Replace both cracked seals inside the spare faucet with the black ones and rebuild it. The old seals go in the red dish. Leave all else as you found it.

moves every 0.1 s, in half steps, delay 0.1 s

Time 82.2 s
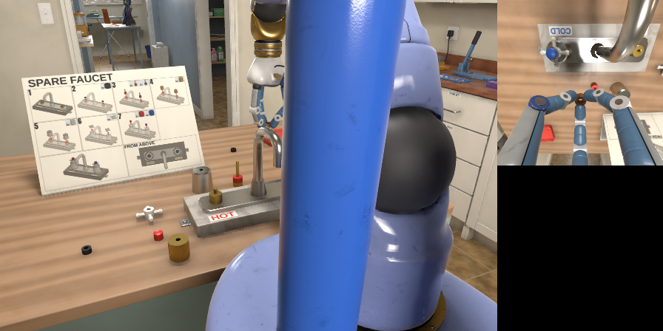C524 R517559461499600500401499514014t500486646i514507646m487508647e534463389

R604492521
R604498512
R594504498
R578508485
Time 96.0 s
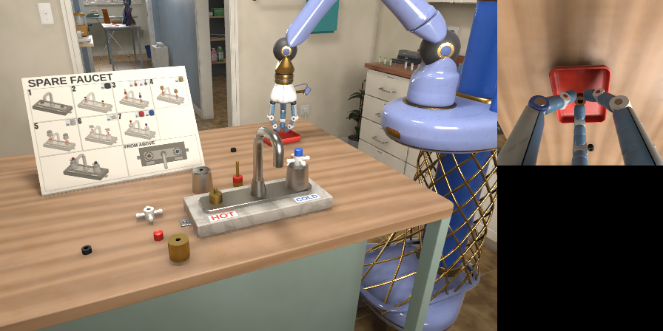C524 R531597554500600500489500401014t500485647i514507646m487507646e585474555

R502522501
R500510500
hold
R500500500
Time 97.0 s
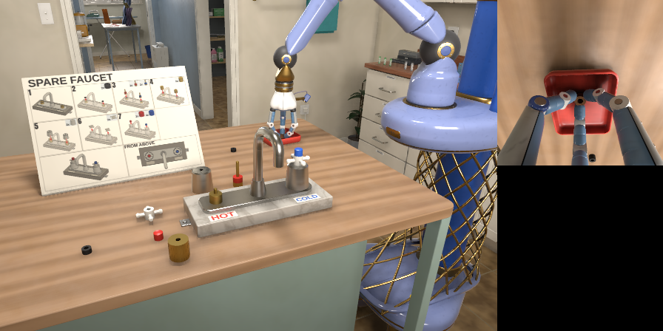C524 R531601554500600500489500401014t500485647i514507646m487507646e583476555

R500506500i495499498m504498498
R500500500
hold
hold
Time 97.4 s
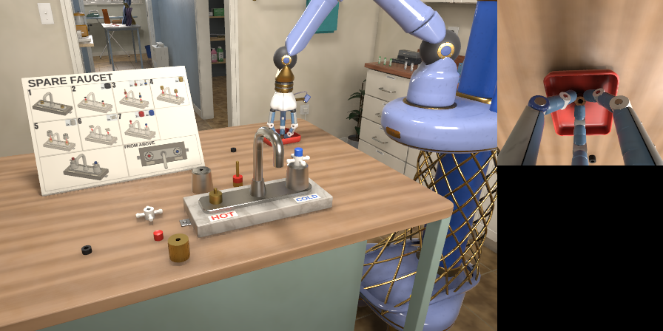C524 R531601554500600500489500401014t500485647i513507646m486507646e583476555

hold
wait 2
R500500500500498500500t500502500i497499499m503498499
Rt500501500i499500500m501500500
Rt500499500i501500500m499500500
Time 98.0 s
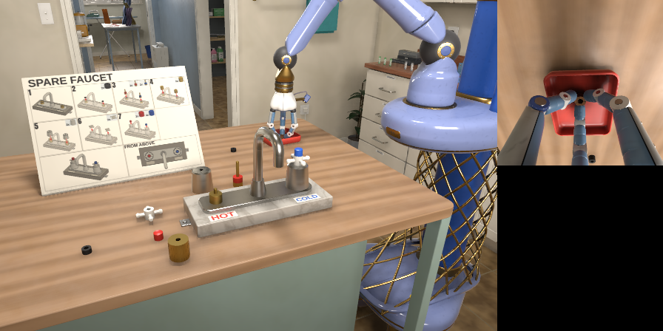C524 R531601554500600500490500400015t500485647i513508647m486508647e583476555

R499498502t500498500i501501500m499501500
R500488500t500497500i502501500m498501500
R500474500500502500500t500497500i502501500m498501500
R500460500t500494500i505503500m495503500
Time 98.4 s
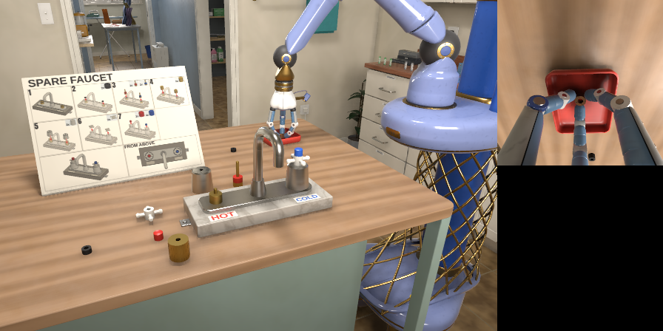C524 R531598554500600500490500401019t500482647i515509647m484509647e584474555

R501452498500502500500m496502500
R500446491500514500500m497502500
R500442479500528500500
R498440456501534498500
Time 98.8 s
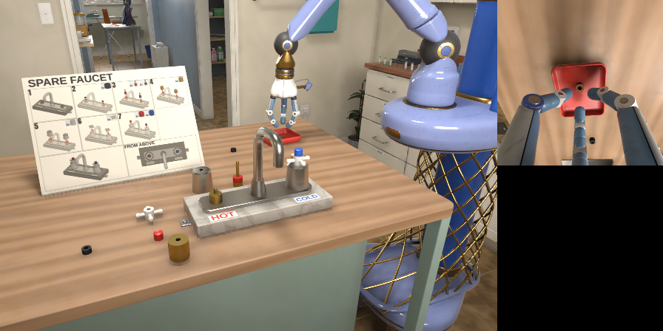C524 R531587552499600500479500402029t500478647i519511647m480511647e590468553

R499438434499536497500
R499444416498536499500
R501450405500536500500
R499456400500536500500
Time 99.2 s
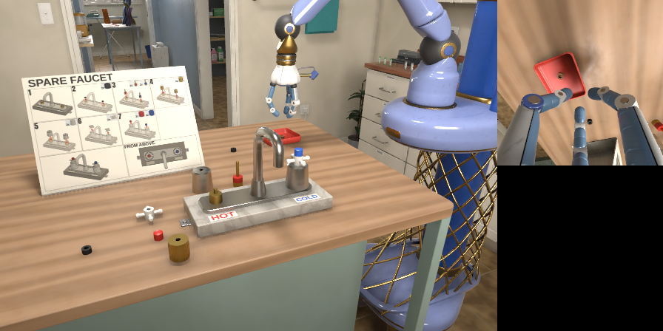C524 R531575535500600500454500411029t500478647i520511647m480511647e595464543

R501462396498536499500
R501468396498536499500
R499472395498536499500
R498474393500536500500
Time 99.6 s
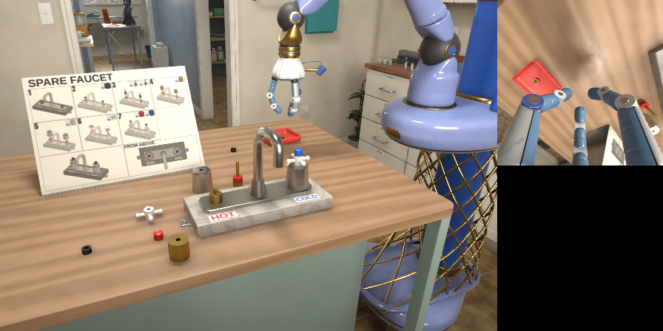C524 R531568513500600500432500427029t500478647i520511647m480511647e598464533

R500476394500536500500
R501480392497536501500
R501482392497534501500
R499484391500536500500
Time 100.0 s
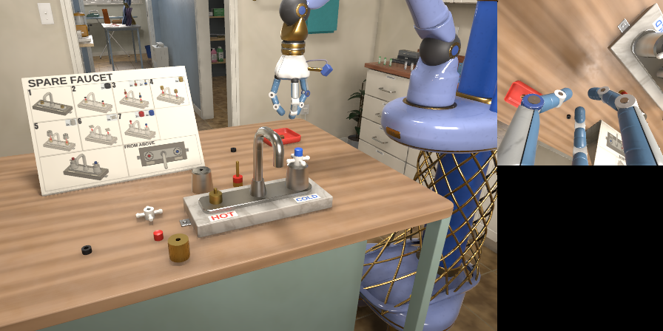C524 R530563490500600500415500447029t500478647i520511647m480511647e598467522

R499486391500536500500
R499490391497536501500
R500492394497536501500
R501496401499536502500
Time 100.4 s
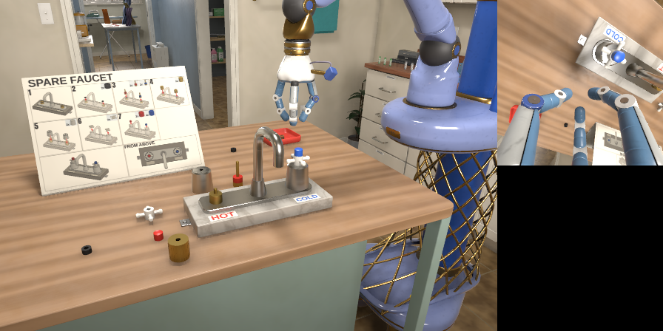C524 R530561467501600500404501472029t500478647i520511647m480511647e596476509

R500500411499534502500
R500504428497534501500
R500508445497536501500
R500510466497536501500
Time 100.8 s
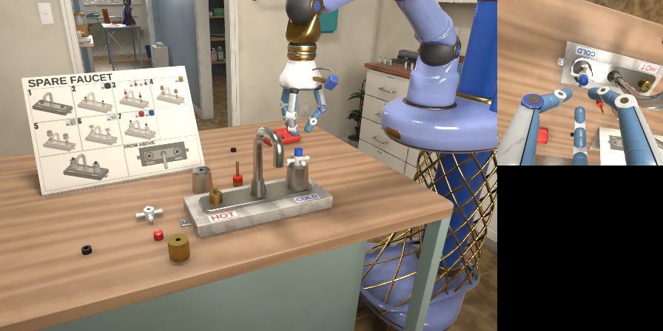C524 R530561451500600500400500498029t500478647i520511647m480511647e594487500

R500510482497534501500
R498504495500522500500
R500500500
R500500500
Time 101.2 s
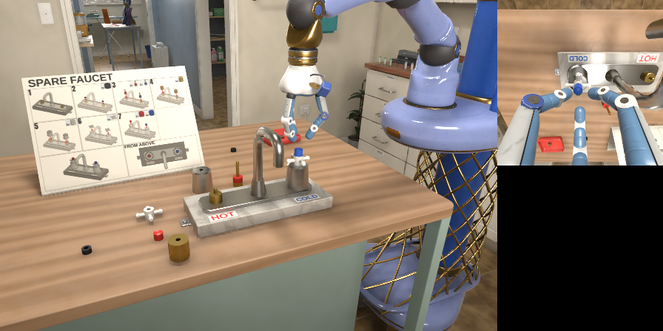C524 R530563448500600500401500514029t500478647i520511647m480511647e594489498

hold
hold
R504516505
R509530509497500501500
R507530508
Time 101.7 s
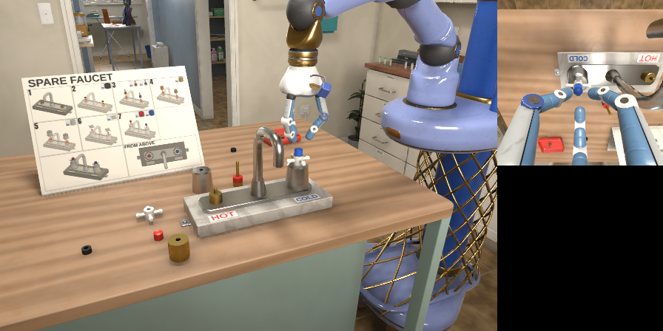C524 R531565449500600500401500514029t500478647i520511647m480511647e594488498

R503522504
R500524500
R500528500
R500522500
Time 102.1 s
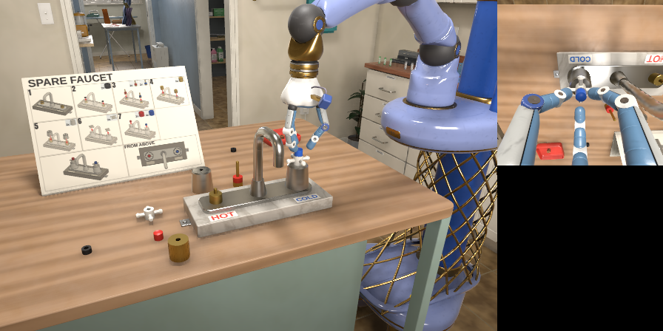C524 R531571449500600499401500514029t500478647i520511647m480511647e594489498

R500512500
R500506500
hold
hold
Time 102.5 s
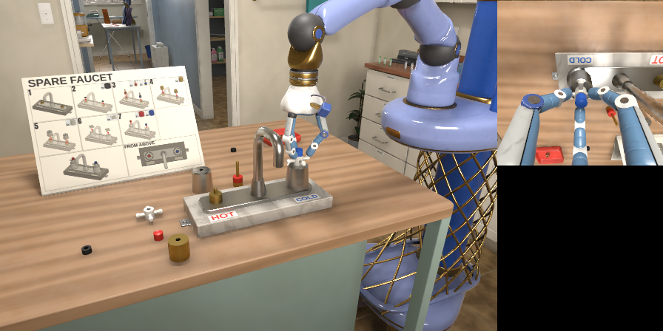C524 R531574449500600499401500514029t500478647i520511647m480511647e594489498

hold
Rt500506500i495497500m505497500
hold
Rt500506500m505497500
Rt500506500i495497500m506497500
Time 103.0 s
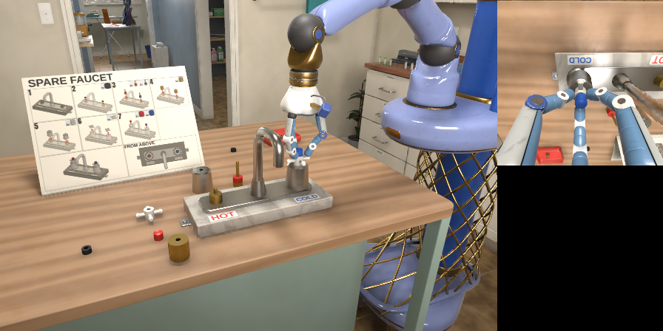C524 R531573449500600499401500514019t500483647i516509647m484509647e594489498

Rt500506500i495497500m505497500
Rt500506499i499500499m501500499
Rt500504497i493497496m507496496
R500500500t500511493i484491490m516491490
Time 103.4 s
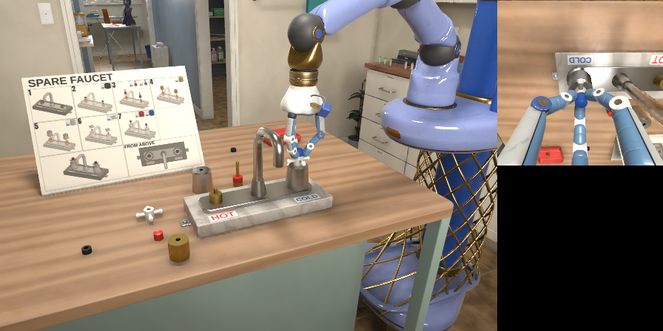C524 R531573449500600499401500514015t500487647i514509647m486508647e594489498

Rt500517490i476486485m525486484
Rt500519489i476485483m526486482
Rt500518490i476486484m525488484
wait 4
R501496498
hold
hold
R500494500i477485484m525490484
hold
R501490498
R501488498
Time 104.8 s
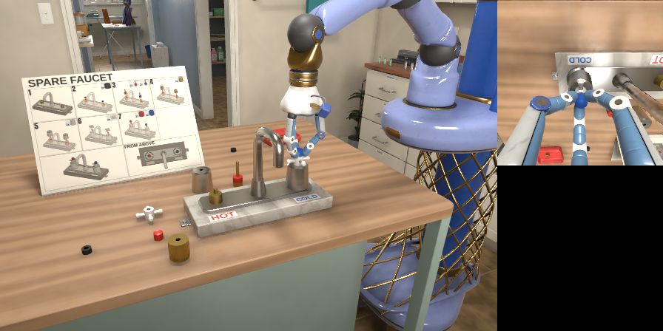C524 R531574449500600499401500514012t500488646i513508646m487506646e594489498

R502490501
R500492500
R500492500t500512494i482490490m518492490
R500492500m517492490
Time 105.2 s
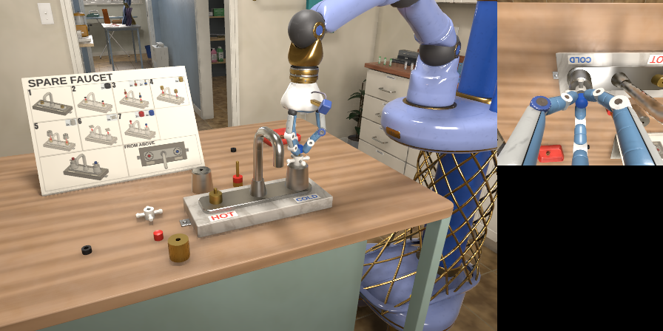C524 R531571449500600499401500514012t500488646i514507647m489507646e594488498

R500494500i481491489
Ri480491488
hold
hold
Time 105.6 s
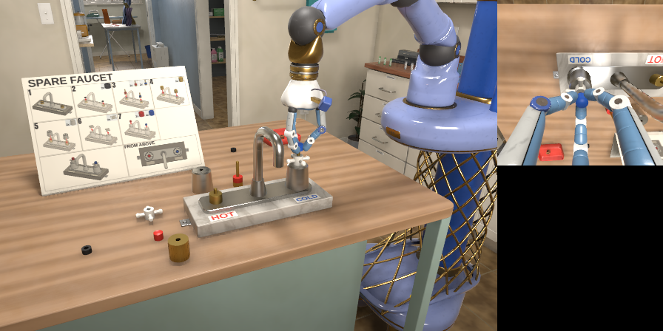C524 R531570449500600499401500514012t500488646i515507647m489508646e594488498

hold
Ri479491488m516491491
R500502500
hold
hold
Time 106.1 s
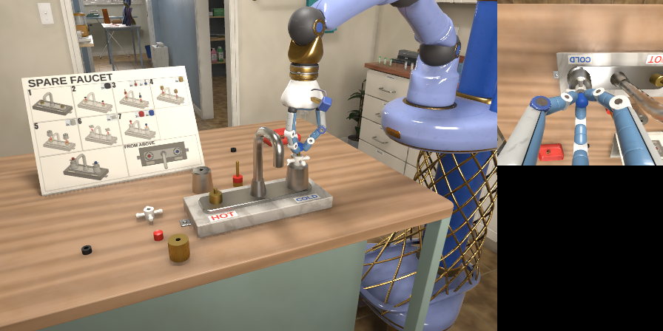C524 R531571449500600499401500514012t500488646i514507647m488508646e594488498

hold
R501484503t501509495i483493490m513492492
R504470502t501508496i485494492m511493494
R521470500t501506497i487495493m509494495
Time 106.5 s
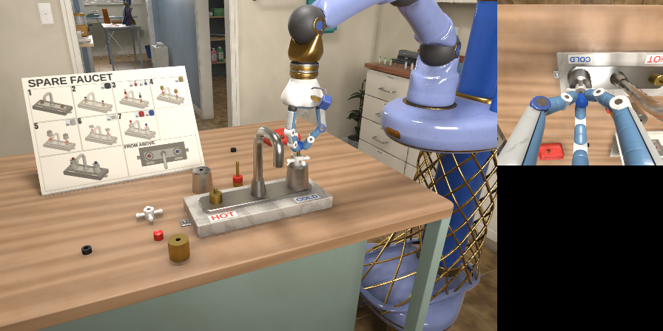C524 R532568450500600499401500514012t500487646i514507647m488507647e595487499

R539482498i488496495m508496496
R561502496t501505498i489496495
R576524497i490496495m508497496
R582546496503498499500t501504498i491496495
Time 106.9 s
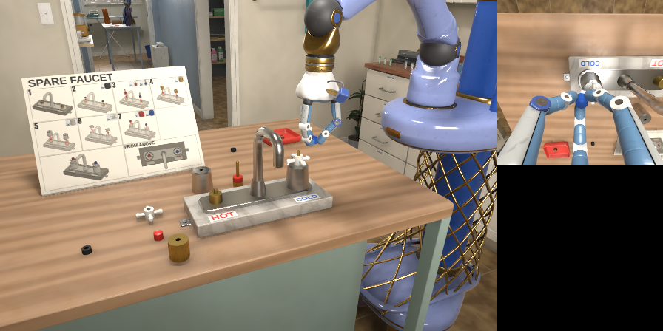C524 R544568449500600499401500514013t500487646i514508647m487507647e602478499

R579558497t501505498i490495495
R570570496t501504498i491496496m507497497
R561578496m508497497
R547582498t501505498i490495495m509497496
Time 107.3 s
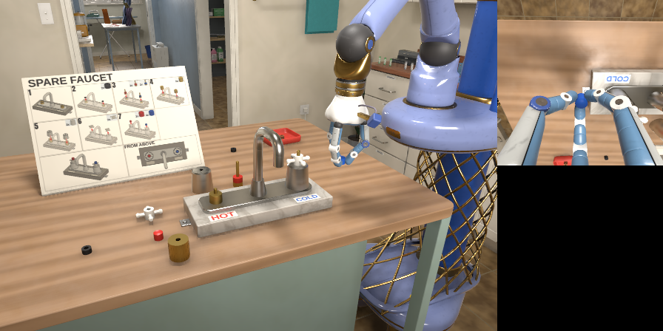C524 R557580448500600500401500514013t500487646i514508647m487507647e608476497

R533582497t501506497i488494494m510496495
R519572499i489495494
R511560501i489495495m509496496
R504544500
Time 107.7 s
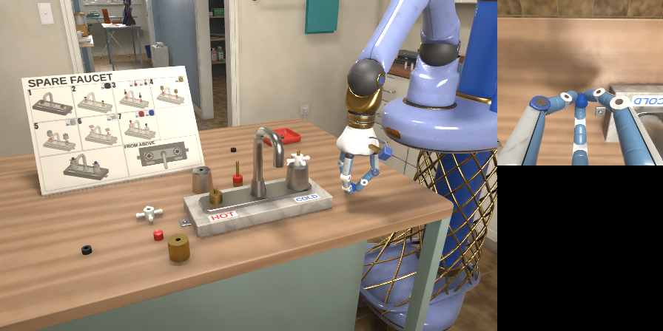C524 R564598448500600501401500514013t500487646i514508647m487507647e607483492

R502528501t501504499i490496496m507497497
R500514500t501503499i492497496m506497497
R500506500
Rt501504498i491496495
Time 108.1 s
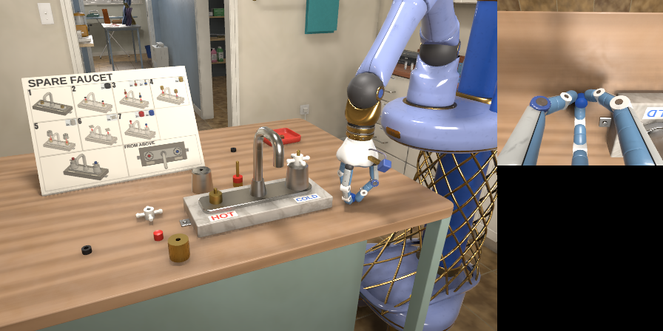C524 R564602448500600500401500514014t500487647i514508647m487507647e606485491

Rt501505498i490495495m508497497
Ri489495495
Rt501506497m509496496
Rt501506497
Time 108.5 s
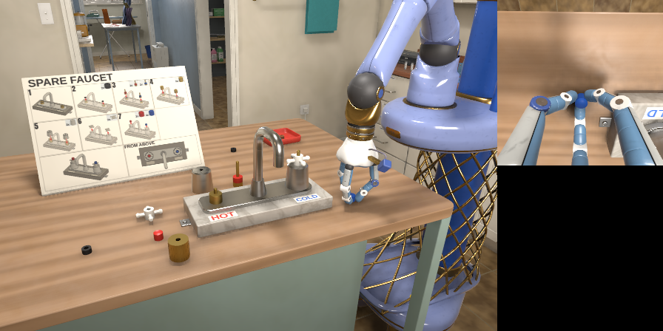C524 R564602448500600500401500514013t500487647i514508646m487507647e606485491

Rt501506497
Rt501505498m509497496
hold
R500500500
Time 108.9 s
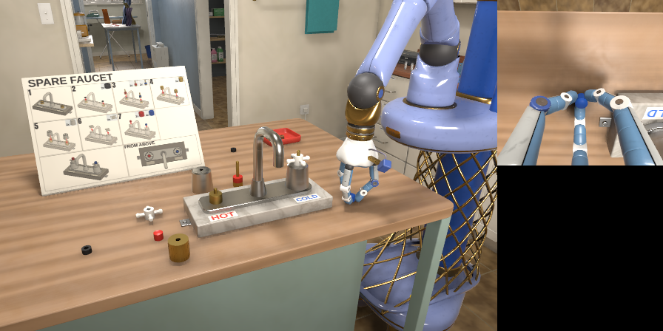C524 R564602448500600500401500514013t500487646i514508646m487507647e606485491

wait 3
R500502500i491496496m508497497
R500502500500498500500t500502499i496498498m503499499
Rt500499500i501500500m499500500
R500502500500502500500i501501500m499501500
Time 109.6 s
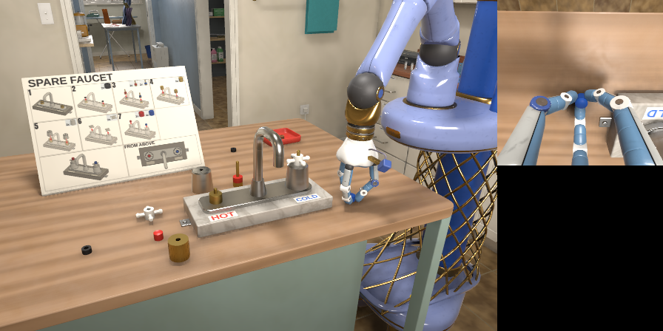C524 R564602448500600500401500513014t500487646i514508647m487507647e606485491

R500494500t500498500i501501500m498501500
R500484500t500497500i502501500m498502500
R500470500t500495500i504502500m496502500
R500462500500502500500t500489500i508505500m492505500
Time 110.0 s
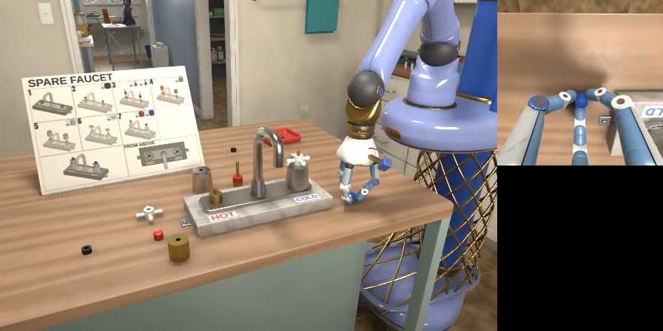C524 R564600448500600500401500514019t500484647i516509647m485509647e607483492

R498454492500514500500t500485500i512507500m488507500
R493446483500528500500t500483500i514508500m486508500
R483434477500534500500i509506500
R471426473500536500500i505503500
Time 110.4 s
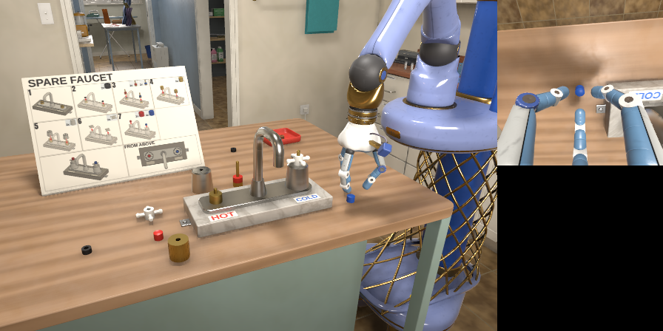C524 R563589446500600500404500527049t500467647i528516647m473516647e610479493

R452424475500536500500
R436426480500534500500
R422434488500534500500
R416446496500536500500
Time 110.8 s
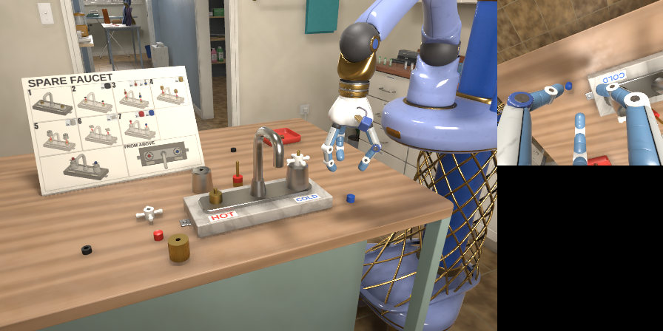C524 R552573440500600500414500551057t500463647i531518647m469518647e607482492

R412462508500536500500
R414480520500536500500
R436500531500534500500
R458514537499532502500
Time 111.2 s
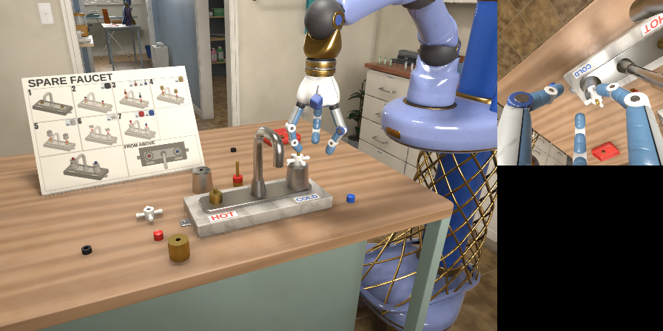C524 R534566443500600500430500572057t500463647i531518647m468518647e597492493

R480518525499520502500
R493516510
R497514501
R500508500500500500500
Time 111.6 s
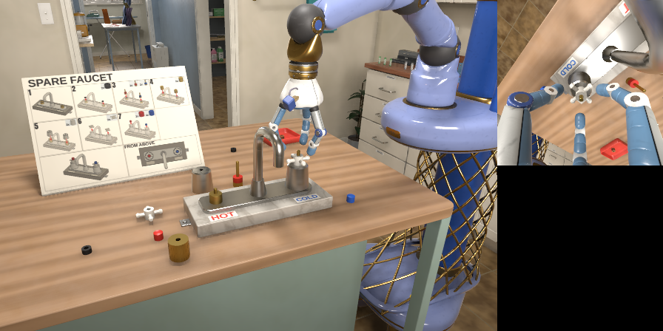C524 R530570447500600500440500580057t500463647i531518647m468518647e595493494

hold
hold
hold
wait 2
R500510500
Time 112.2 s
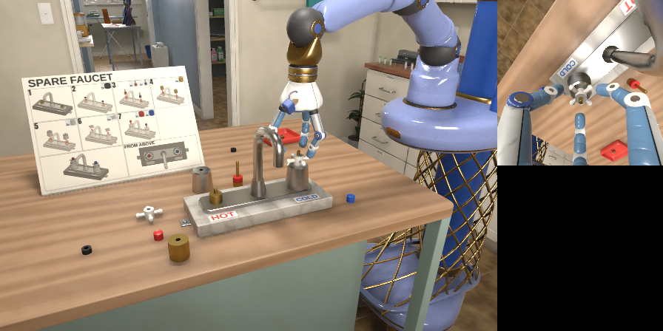C524 R530571447500600500440500580057t500463647i531518647m468518647e595493493

R501520498
R499528497
R498528499
R500522500498500499500
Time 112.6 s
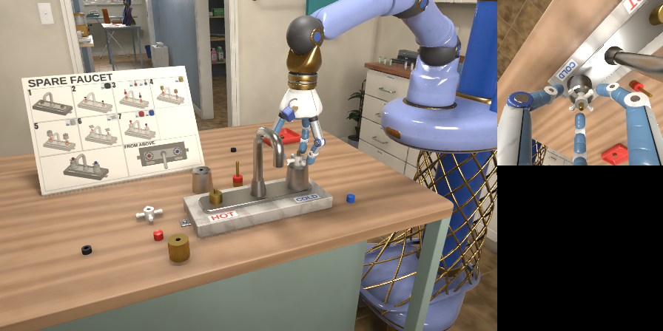C524 R530576447500600500440500580057t500463647i531518647m468518647e595495493

R500512500
hold
R499502502
hold
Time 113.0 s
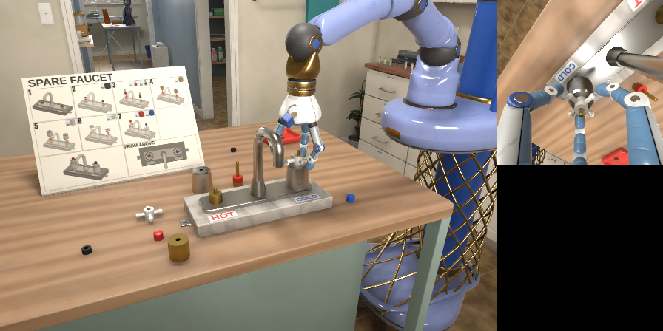C524 R530578447500600499440501580057t500463647i531518647m468518647e594495493

R500500500
Rt500503500i497498500m503499500
Rt500505500i495497500m505497500
Rt500505500
Rt500505500i495497500m505497500
Rt500505500i495497500m505497500
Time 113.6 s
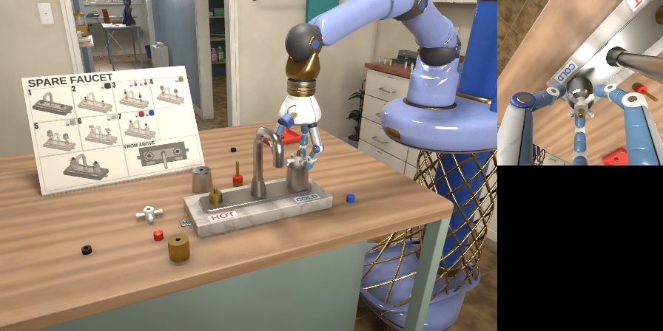C524 R530578447500600499440501580047t500468647i527516647m473516647e594495493

Rt500505500i495497500m505497500
Rt500505500i499500500m501500500
Rt500501500i497499499m502499499
Rt500504498i493496497m507497497
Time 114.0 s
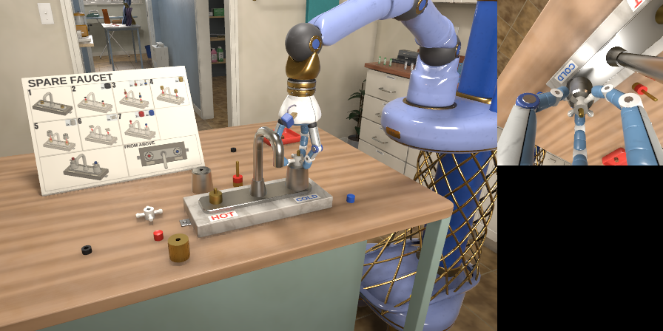C524 R530578447500600499440501580041t500473647i525515647m474515647e594495493

Rt500506497i488493495m512493495
Rt500509497i487493495m514493495
Rm513493495
hold
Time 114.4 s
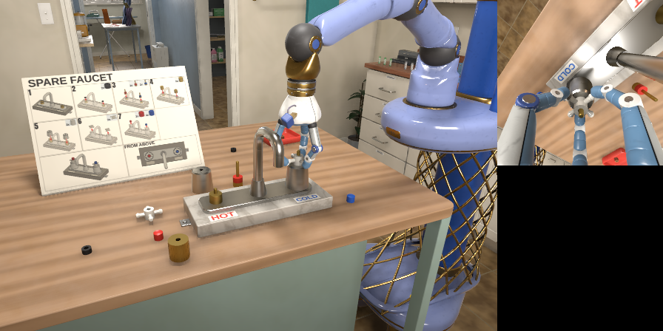C524 R530578447500600499440501580039t500474646i524513647m476514646e594495493

Ri487494495
hold
R500498500
R500490500
R500478500
R502466501
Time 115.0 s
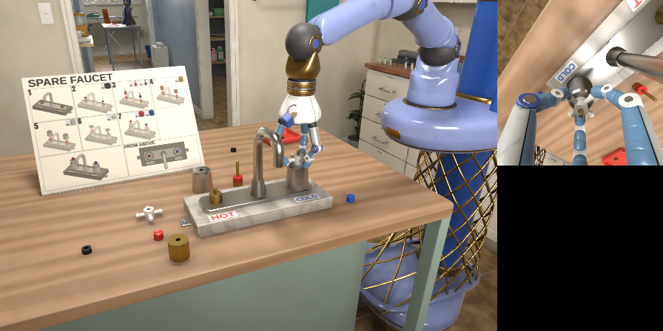C524 R530577446500600499440501580039t500474646i524513646m476514646e594495493

R500458500
R500454500
R503456504i486495495m512494496
R518466512
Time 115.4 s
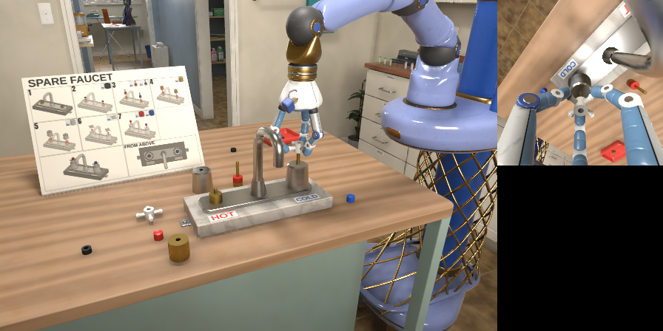C524 R530568447500600499440501580039t500474646i524513646m476514646e595491494

R538480522
R561502535
R573522546
R578540549
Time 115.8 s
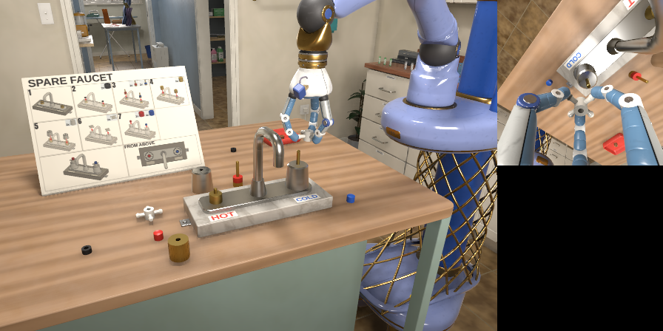C524 R540566452500600499440501580039t500474646i524514646m475514647e605477498

R579554547
R572568543
R565576539
R551584532
